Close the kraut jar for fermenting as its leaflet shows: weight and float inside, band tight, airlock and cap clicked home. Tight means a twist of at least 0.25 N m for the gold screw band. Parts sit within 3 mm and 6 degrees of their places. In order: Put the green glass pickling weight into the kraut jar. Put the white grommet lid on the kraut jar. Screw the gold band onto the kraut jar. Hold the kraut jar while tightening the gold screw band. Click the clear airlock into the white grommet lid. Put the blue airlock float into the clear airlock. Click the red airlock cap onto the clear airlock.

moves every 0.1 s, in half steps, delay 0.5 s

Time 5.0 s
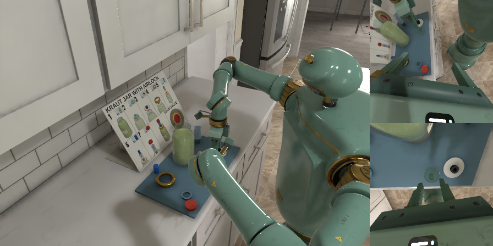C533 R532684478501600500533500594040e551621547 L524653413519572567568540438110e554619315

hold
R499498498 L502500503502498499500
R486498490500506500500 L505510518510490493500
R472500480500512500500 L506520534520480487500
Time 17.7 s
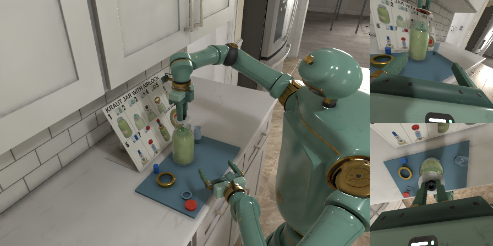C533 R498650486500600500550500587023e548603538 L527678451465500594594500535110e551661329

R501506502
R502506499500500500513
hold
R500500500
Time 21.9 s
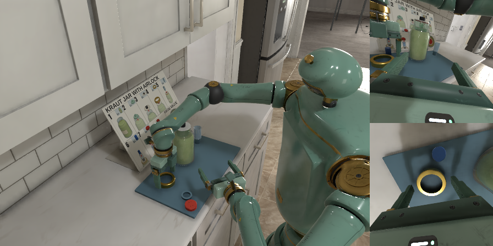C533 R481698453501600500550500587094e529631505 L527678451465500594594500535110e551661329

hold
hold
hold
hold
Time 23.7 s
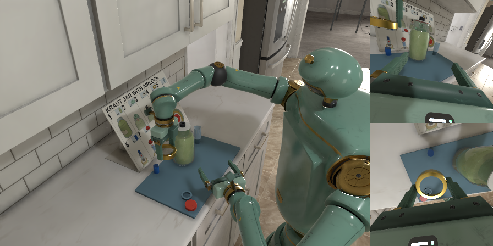C533 R483665457500600500550500587072e532611510 L527678451466500594594500534110e551661329

R538494571 L444500543
R529500553 L460500530
R515500529 L477500513
hold
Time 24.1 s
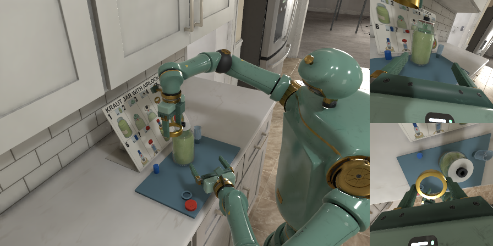C533 R490650470500600500550500587072e539603523 L517679459466500594594500534110e546662337

R502500499 L499500498
hold
L501500504
L494500523
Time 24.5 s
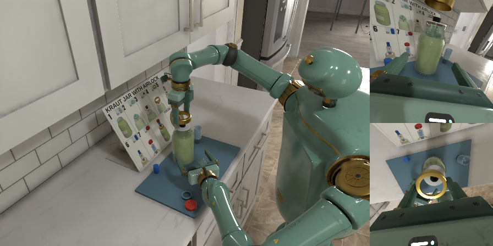C533 R498648485500600500550500587072e548602537 L506678468466500594594500534110e543666347

L485498546
L482498558
L482500558
L480500557
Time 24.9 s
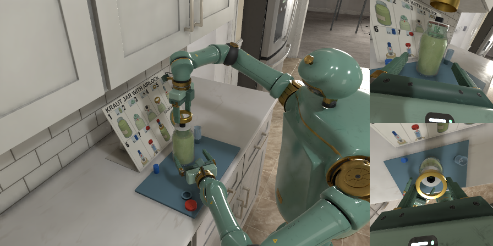C533 R498648486500600500550500587072e548602538 L504679469466500594594500534110e543666348

L481500554
L481500551
L483502546
L489502529
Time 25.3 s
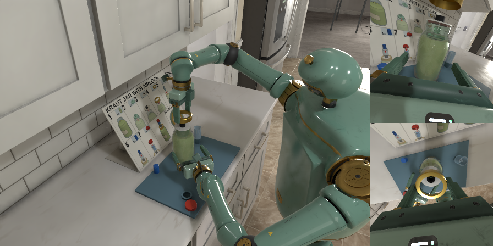C533 R498648486500600500550500587072e548602538 L502679477466500594594500534110e541667356

L496502512
L499500503
hold
hold
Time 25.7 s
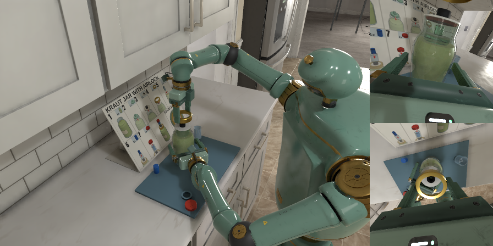C533 R498648486500600500550500587072e548602538 L498678489466500594594500534110e540670369

L500500500500500500470
hold
hold
L499498498
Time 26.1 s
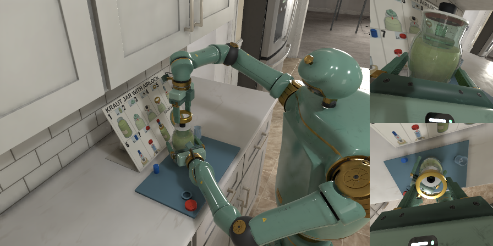C533 R498648486500600500550500587072e548602538 L496679493466500594594500534110e542672374

hold
hold
R500516500
R499534498
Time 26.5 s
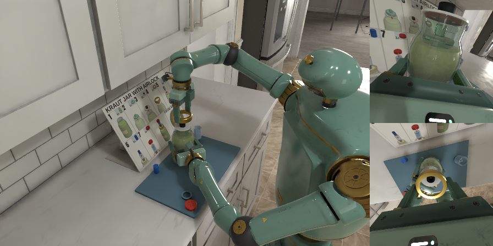C533 R498648486500600500550500587072e548602538 L496679493466500594594500534092e542672374

R499536498
R499526498
R499520498
R502516499
R502516499
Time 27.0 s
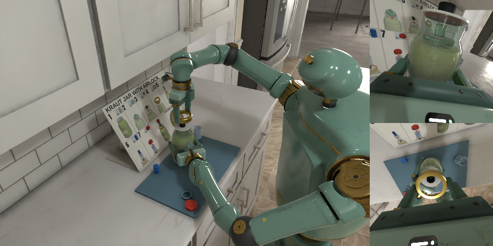C533 R498649487500600500550500587072e548603538 L496679493466500594594500534093e542672374

R500514500
R500512500
R502512499500508500500
R502508499500546500500
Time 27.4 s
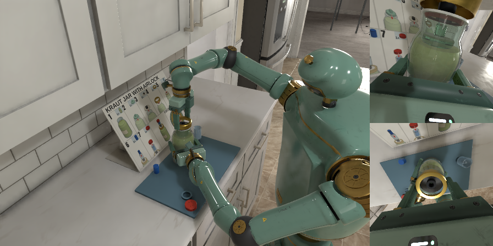C533 R498656486500600500550500587072e547606538 L496679493466500594594500534093e542672374

R500504500500588500500
R500504500500608500500
R500504500500612500500
R500504500500612500500
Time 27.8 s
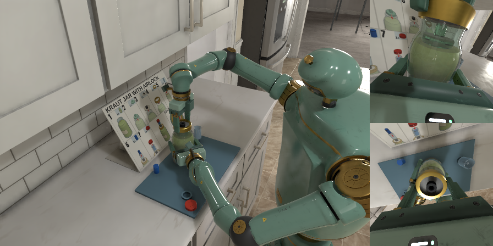C533 R498659486500600500550500587072e547608539 L496679493466500594594500534093e542672374

R500504500498612501500
R500504500498612501500
R500504500500612500500e497524502
R500504500500612500500
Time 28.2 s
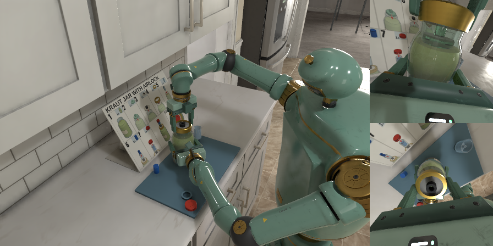C533 R498660486500600500587500550072e546610539 L496679493466500594594500534093e542672374

R500504500500612500500
R500504500500612500500 L499498498500498500500
R500504500500612500500
R500504500500612500500
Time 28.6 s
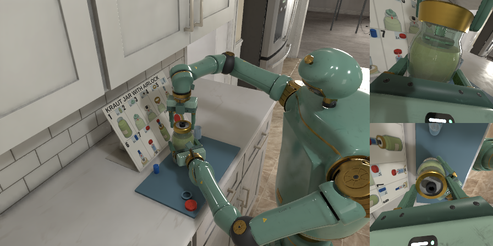C533 R498660486500600500596500471072e546613540 L496679493466500594594500534093e542672374

R500504500500614500500
R500504500500612500500e493530497
R500504500500612500500
R500504500498612501500
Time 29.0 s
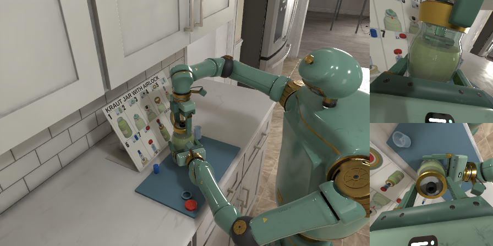C533 R498660486500600500543500410072e545617540 L496679493466500594594500534093e542672374

R500504500500614500500
R500504500500612500500e499510498
R500504500500604500500e500500500
R500504500500568500500
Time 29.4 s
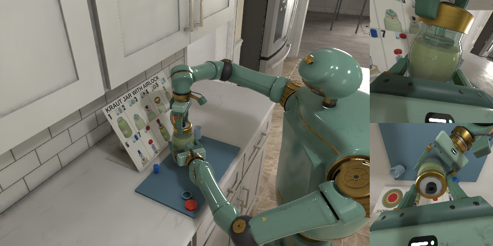C533 R498660486500600500463500407072e544622539 L496679493465500594594500535093e541671374

R500504500500526500516
hold
hold
hold
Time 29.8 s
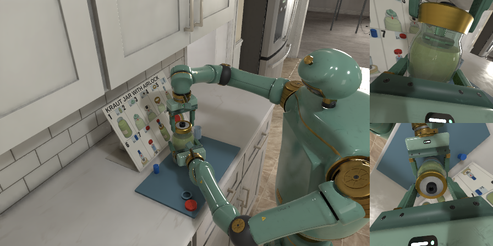C533 R498660486500600500407500464072e543625538 L496679493465500594594500535093e541671374

hold
hold
R502498499500456500500
R502498499500412500500
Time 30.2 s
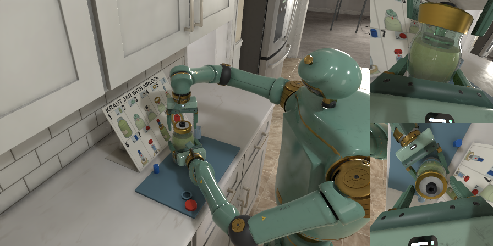C533 R498661486500600500400500493088e543625539 L496679493465500594594500535093e541671374

R502498499500396500500
R502498499498396501500
R502498499498396501500
R501498502501396502500
R500498500501394502500
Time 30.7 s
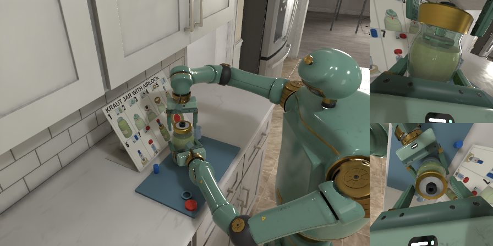C533 R498661486500600500402500481088e543625539 L496679493465500594594500535093e541671374

R502498499500396500500
R502500499500396500500
R502498499500396500500
R502498499500394500500
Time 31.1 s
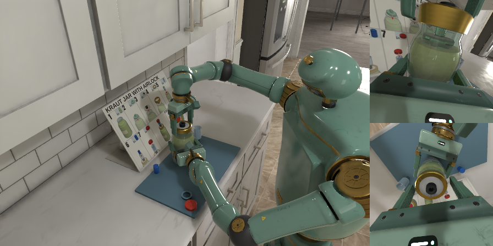C533 R498661486500600500443500418088e544620539 L496679493465500594594500535093e541671374

R502498499500394500500
R500498500500394500500
R500498500500396500500
R502498499500396500500
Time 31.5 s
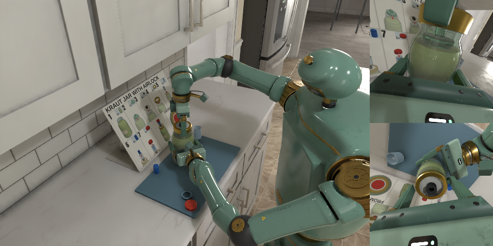C533 R498661486500600500518500402088e545616540 L496679493465500594594500535093e541671374

R502500499498396501500
R502498499498396501500
R501498502500402500500
R500498500501438502500
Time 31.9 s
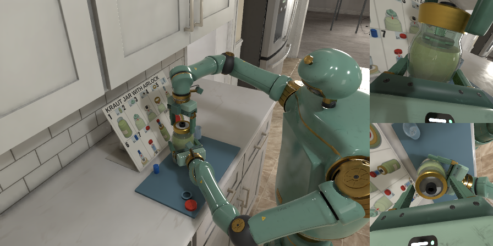C533 R498661486500600500582500443088e546613540 L496679493465500594594500535093e541671374

R502500499500478500500
hold
hold
R502498499500500500460
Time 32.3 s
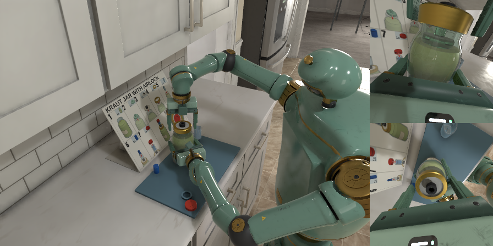C533 R498661486500600499598500518088e547610540 L496679493465500594594500535093e541671374

R502498499500500500460
R502498499501500502460
R502498499500500500490
R502498499500508500490
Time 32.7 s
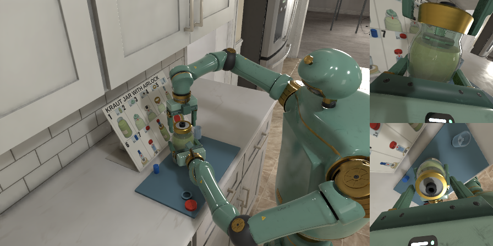C533 R498661486500600500590500544088e547609539 L496679493465500594594500535093e541671374

R502498499500546500490
R502500499500588500500
R502500499500608500500
R502500499500610500500 L502498499
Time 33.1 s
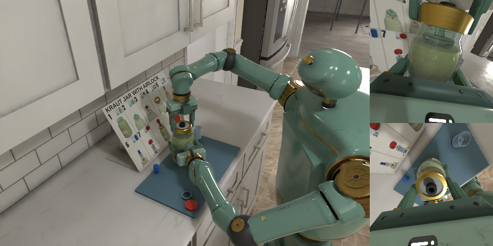C533 R498661486500600500590500544073e547609539 L496679493465500594594500535093e541670374

R502500499500612500500
R502500499500612500500e496522501
R502500499500612500500
R500500500500612500500
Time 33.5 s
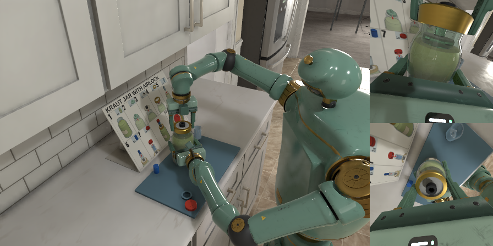C533 R498661486500600500599500513073e547610539 L496679493465500594594500535093e541670374

R500500500500610500500
R500500500500610500500
R500500500498610501500
R500500500498612501500
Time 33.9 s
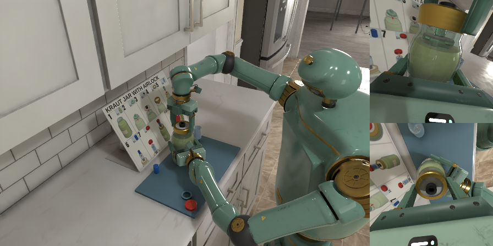C533 R498661486500600500577500436073e546613540 L496679493465500594594500535093e541671374

R500500500500612500500
R500500500500610500500
R501500502498612501500
R501500502498612501500
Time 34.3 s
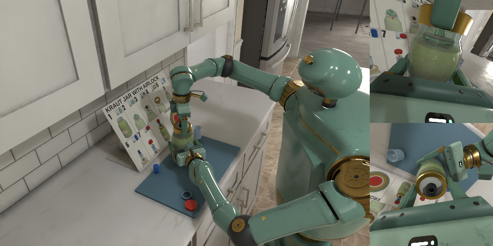C533 R498661486500600500506500400073e545617540 L496679493465500594594500535093e541670374

R501500502500612500500e495528496
R500500500500612500500
R501500502500610500500e500514500
R501500502500604500500
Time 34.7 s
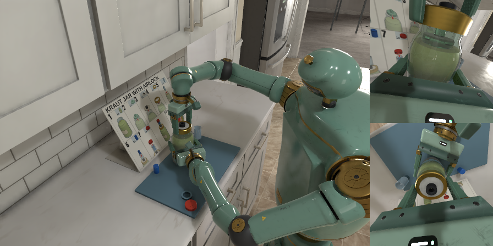C533 R498661486500600500431500428073e544620539 L496679493465500594594500535093e541670374

R503500501500566500500e501502502
hold
hold
hold
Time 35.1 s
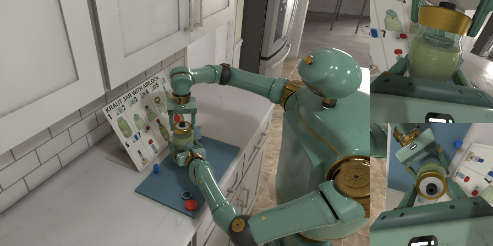C533 R498661486500600500400500503073e543626538 L496679493465500594594500535093e541671374

R500498500500506500517 L498498501500496500518
hold
hold
hold
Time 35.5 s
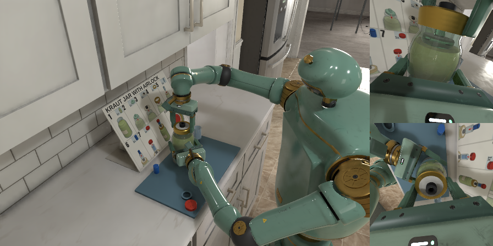C533 R498661486500600500412500548072e543626539 L496679493467500594594500533093e542673374

R500496500 L499502496
R502476499 L510498476
R505454504 L521498452
R516444523e521454520 L527498429
